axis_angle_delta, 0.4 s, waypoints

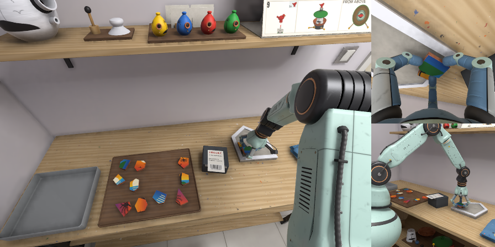R 478 -188 42, 10 8 -99, -1 100 8, 43, tips 0 -31 133, 26 14 132, -26 13 133. Base. Head -8 45. Camera 54 199 717, 70 -10 -71, -14 -99 0

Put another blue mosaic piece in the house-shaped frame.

position: -0.2 -0.3 -0.5; rotation: 0.00 0.03 1.00 0.5; gripper: 2.9; thumb: 0.0 0.3 -0.2; index: -0.4 -0.1 -0.2; middle: 0.5 -0.1 -0.2
